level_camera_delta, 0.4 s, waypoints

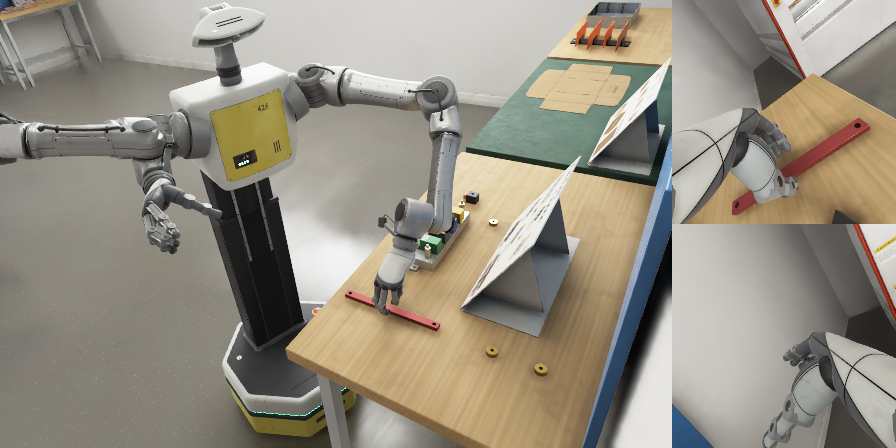R -322 502 759, 84 31 -45, -41 -17 -89, 104, tips 9 -10 133, 25 112 135, 7 113 135, -11 113 131. L 37 899 915, 0 100 0, 55 0 83, 39, tips 14 -23 134, 25 -78 135, 7 -79 135, -11 -43 71. Base. Camera 935, -6 57 82, 99 11 0

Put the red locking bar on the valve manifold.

R500500500500500500500 L500525500499500499501t500500500i500500500m500500500r500500500
